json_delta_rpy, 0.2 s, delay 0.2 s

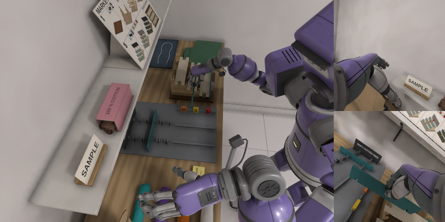R 356 -457 180, 16 -3 -99, 96 -23 17, 1, tips 15 38 124, 23 54 125, 6 54 125, -10 42 56. L 551 206 518, 70 -46 -55, -68 -66 -31, 96, tips 15 12 123, 21 -106 124, 4 -106 125, -13 -107 122. Base. Camera 525 405 1026, -1 -63 -77, -100 7 -5

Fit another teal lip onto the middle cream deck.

{"right": {"position": {"x": -17.2, "y": -41.3, "z": -6.7}, "grip": 0.00}}
